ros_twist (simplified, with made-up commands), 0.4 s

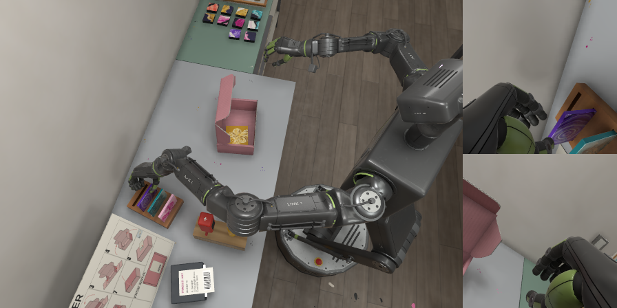R 580 -148 1077, 47 18 -86, 81 31 50, 23, tips 15 28 125, 21 66 125, 4 66 125, -13 66 121, -27 68 109. L 636 524 985, -11 52 -85, -99 -12 5, 26, tips 15 -26 124, 21 -68 126, 4 -67 125, -12 -68 122, -27 -70 109. Base. Camera 166 612 2025, 27 -33 -90, -78 -62 -1

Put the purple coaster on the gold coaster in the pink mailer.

right_twist: {linear: {x: 0.000, y: 0.000, z: 0.000}, angular: {x: -0.01, y: 0.00, z: 0.00}}
right_gripper: {position: 0.023}
right_thumb: {thumb_x: 0.000, thumb_y: 0.000, thumb_z: 0.000}
right_index: {index_x: 0.000, index_y: 0.000, index_z: 0.000}
right_middle: {middle_x: 0.000, middle_y: 0.000, middle_z: 0.000}
right_ring: {ring_x: 0.000, ring_y: 0.000, ring_z: 0.000}
right_little: {little_x: 0.000, little_y: 0.000, little_z: 0.000}
left_twist: {linear: {x: 0.001, y: 0.029, z: -0.009}, angular: {x: 0.01, y: -0.06, z: 0.11}}
left_gripper: {position: 0.026}
left_thumb: {thumb_x: 0.000, thumb_y: 0.000, thumb_z: 0.000}
left_index: {index_x: 0.000, index_y: 0.000, index_z: 0.000}
left_middle: {middle_x: 0.000, middle_y: 0.000, middle_z: 0.000}
left_ring: {ring_x: 0.000, ring_y: 0.000, ring_z: 0.000}
left_little: {little_x: 0.000, little_y: 0.000, little_z: 0.000}
cmd_vel: {linear: {x: 0.000, y: 0.000}, angular: {z: 0.000}}
